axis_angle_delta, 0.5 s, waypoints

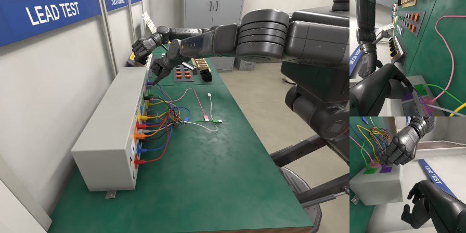R 734 -248 164, 78 27 -57, -4 93 37, 6, tips 17 32 106, 18 62 108, 6 43 74, -10 40 66, -21 39 59. L 637 -150 98, 63 0 -77, 1 100 0, 0, tips 15 -40 125, 17 -50 125, 6 -45 63, -10 -43 56, -22 -42 51. Base. Camera 572 622 431, -2 -83 -56, -100 4 -2

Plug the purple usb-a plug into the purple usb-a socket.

right position: 0.2 -0.1 -0.1; rotation: -0.18 0.98 -0.12 0.1; gripper: 0.6; thumb: 0.0 -0.1 0.0; index: 0.0 0.0 0.0; middle: 0.0 0.0 0.0; ring: 0.0 0.0 0.0; little: 0.0 0.0 0.0
left position: 0.3 0.3 -0.1; rotation: 0.08 -0.95 0.31 0.7; gripper: 0.0; thumb: 0.1 -0.8 -0.4; index: 0.1 0.4 -0.3; middle: 0.0 0.1 0.5; ring: 0.0 0.1 0.4; little: 0.1 0.1 0.3
base: 0.0 0.0 0.0
